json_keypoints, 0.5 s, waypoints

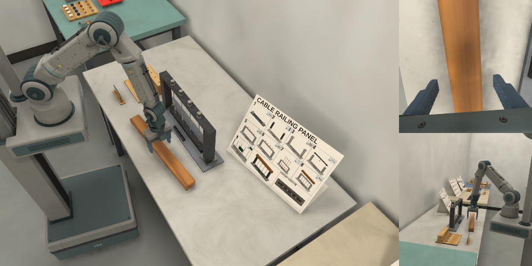R 453 -184 58, 0 0 -100, 94 33 0, 82. Base. Camera 350 -1079 1220, 19 60 -77, 95 -31 0
{"arm": {"points": [453.2, -183.9, 178.5, 404.7, -200.9, 58.5, 501.5, -167.3, 58.4]}, "base": [0.0, 0.0, 0.000]}

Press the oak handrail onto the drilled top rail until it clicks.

{"arm": {"points": [452.7, -183.9, 138.6, 413.9, -197.7, 18.6, 491.7, -170.5, 18.6]}, "base": [0.1, 0.0, -0.001]}
